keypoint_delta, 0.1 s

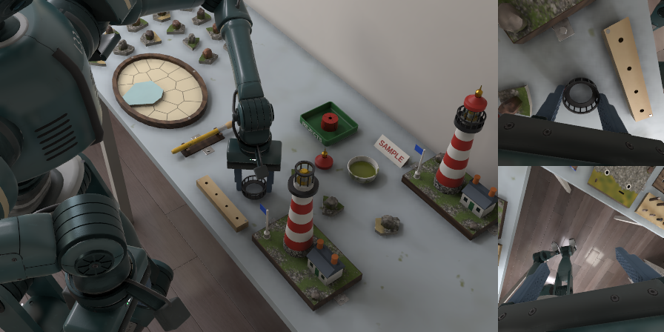R -151 674 345, 0 100 0, -26 0 -97, 110. L 5 1026 894, 0 100 0, -100 0 7, 55. Base. Camera 1850, 0 73 68, 100 1 0

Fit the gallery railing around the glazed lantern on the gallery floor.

R500500500 L502459498504499499495499500 B500500500
